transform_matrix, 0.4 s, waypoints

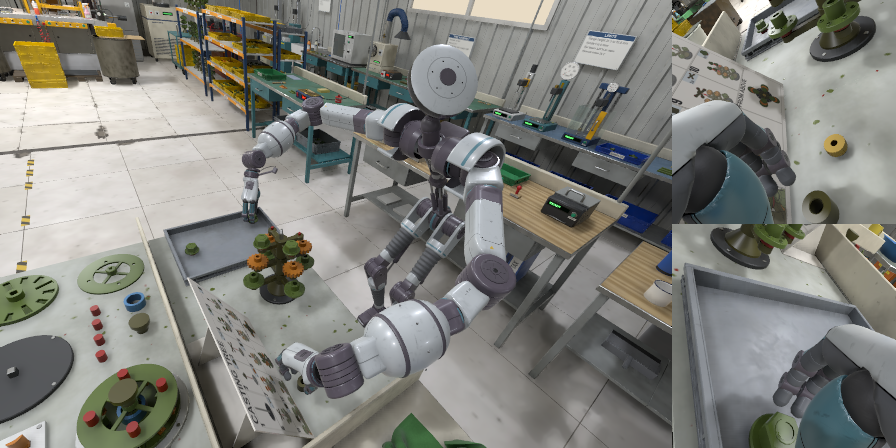R 673 -429 808, 1 0 -100, 65 76 1, 50, tips 21 23 153, 34 93 155, 9 93 154. L 879 365 827, 0 -1 -100, -26 97 -1, 42, tips 21 -27 153, 33 -89 154, 9 -89 154. Base. Camera 1133 719 1643, -53 -63 -57, -81 57 12
right matrix: -0.764 0.645 0.006 0.673 0.645 0.764 0.002 -0.429 -0.003 0.005 -1.000 0.808; gripper: 0.050; thumb: 0.021 0.023 0.153; index: 0.034 0.093 0.155; middle: 0.009 0.093 0.154
left matrix: -0.966 -0.257 0.002 0.879 -0.257 0.966 -0.008 0.365 0.000 -0.009 -1.000 0.827; gripper: 0.042; thumb: 0.021 -0.027 0.153; index: 0.033 -0.089 0.154; middle: 0.009 -0.089 0.154
base: 0.000 0.000 0.000

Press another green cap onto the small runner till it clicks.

right matrix: -0.764 0.645 0.007 0.673 0.645 0.764 0.002 -0.430 -0.004 0.006 -1.000 0.802; gripper: 0.049; thumb: 0.021 0.024 0.153; index: 0.034 0.092 0.155; middle: 0.009 0.091 0.154
left matrix: -0.966 -0.257 0.002 0.878 -0.257 0.966 -0.009 0.364 0.000 -0.009 -1.000 0.828; thumb: 0.021 -0.026 0.153; middle: 0.009 -0.090 0.154
